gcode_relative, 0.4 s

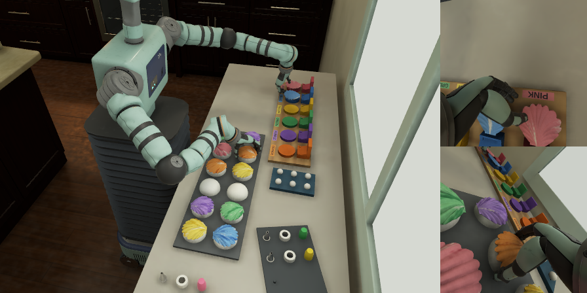R 449 -68 892, 9 3 -100, 87 49 9, 71, tips 13 -2 104, 18 82 105, 3 82 105. L 569 436 915, 41 54 -73, 51 53 68, 33, tips 13 -16 105, 18 -63 106, 3 -62 105. Base. Camera 560 -1071 1811, -16 73 -66, 98 21 -1

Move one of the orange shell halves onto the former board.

T1 G91 G1 X0.9 Y14.0 Z37.0 A5.7 B3.2 C-1.1 S56.1
T2 G91 G1 X-12.5 Y-23.8 Z43.1 A-7.0 B0.9 C3.3 S34.0
